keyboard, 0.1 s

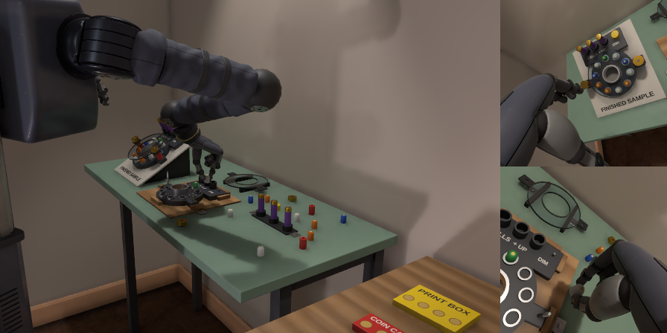R -122 425 1317, 0 100 0, 83 0 56, 3, tips 14 33 124, 17 59 126, 6 44 64, -10 41 57, -22 41 51. L -518 253 1527, 0 100 0, -66 1 -75, 96, tips 15 12 123, 21 -106 124, 4 -106 125, -13 -107 122, -28 -104 102. Base. Camera 526, 0 29 96, 100 -1 0

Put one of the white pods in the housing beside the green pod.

R> a11 w18 x3
